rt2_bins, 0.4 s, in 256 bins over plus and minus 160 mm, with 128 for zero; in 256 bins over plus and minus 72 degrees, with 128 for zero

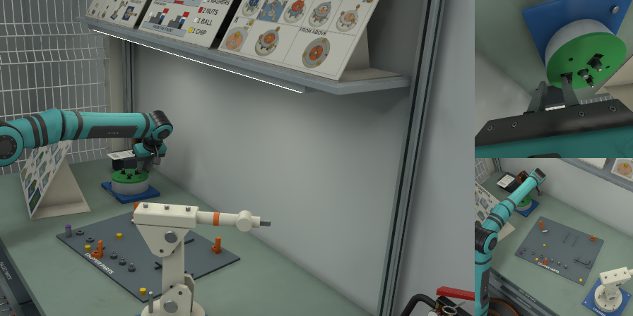R 904 -40 83, 16 47 -87, -95 32 0, 28. Base. Camera -455 -1405 797, 78 54 -33, 58 -81 4

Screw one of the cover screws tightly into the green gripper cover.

0 128 128 144 128 128 128 189 128 128 128
